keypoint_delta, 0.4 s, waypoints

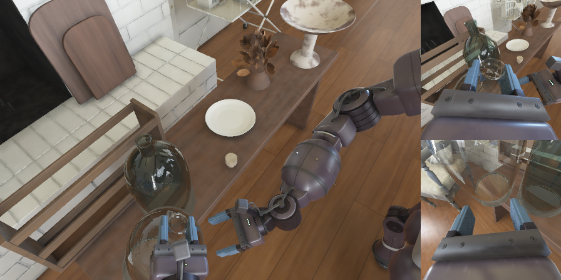R -19 692 226, -93 31 -21, -24 -6 97, 70. L -98 532 195, -14 13 98, 93 36 8, 42. Camera 839, -5 79 61, 100 6 0

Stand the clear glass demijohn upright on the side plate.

R494499498500499499499499499 L500498499490497500509503502
